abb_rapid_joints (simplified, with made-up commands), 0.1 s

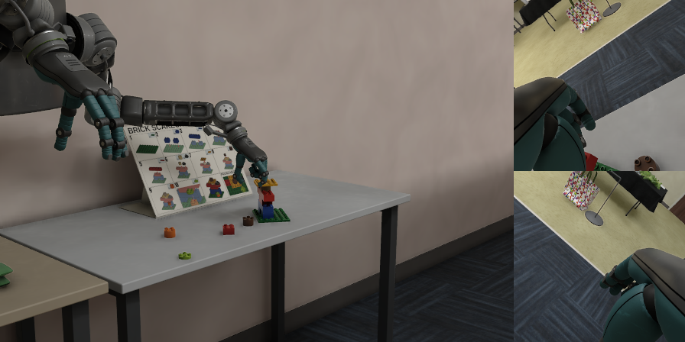R joints 44 47 -22 113 46 -96 31, 563 -298 1137, 0 0 -100, 100 0 0, 96, tips 15 -12 123, 21 106 124, 4 106 125, -13 107 122. L joints -45 35 53 95 82 -61 -50, 242 662 856, 0 0 -100, -100 9 0, 35, tips 16 -12 111, 15 -81 113, 6 -44 74, -10 -41 66. Torso joints 403. Base. Camera 1295 -1034 1308, -51 84 -20, 85 52 0
T_ROB_R: MoveAbsJ [43.9,46.8,-22.1,112.5,46.1,-96.5,31.3], v10, fine, tool0;
T_ROB_R: g_MoveTo 96.0;
T_ROB_R: Set_thumb [15.0,-12.0,123.1];
T_ROB_R: Set_index [21.1,105.6,124.2];
T_ROB_R: Set_middle [4.0,106.3,125.3];
T_ROB_R: Set_ring [-12.5,106.7,121.6];
T_ROB_L: MoveAbsJ [-45.1,34.9,53.4,95.2,81.7,-61.1,-50.0], v10, fine, tool0;
T_ROB_L: g_MoveTo 35.2;
T_ROB_L: Set_thumb [15.5,-12.2,111.1];
T_ROB_L: Set_index [15.4,-81.1,112.7];
T_ROB_L: Set_middle [6.0,-43.6,74.2];
T_ROB_L: Set_ring [-9.9,-40.6,65.8];
Set_torso [402.6];
Set_base [0.0,0.0,0.0];

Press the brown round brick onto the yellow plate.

T_ROB_L: MoveAbsJ [-44.8,35.3,52.5,94.6,83.8,-62.7,-55.0], v100, fine, tool0;
T_ROB_L: g_MoveTo 35.1;
T_ROB_L: Set_thumb [15.4,-11.9,111.1];
T_ROB_L: Set_index [15.5,-81.2,112.7];
T_ROB_L: Set_middle [6.0,-43.7,73.8];
T_ROB_L: Set_ring [-9.9,-40.6,65.9];
Set_base [0.0,0.2,0.0];
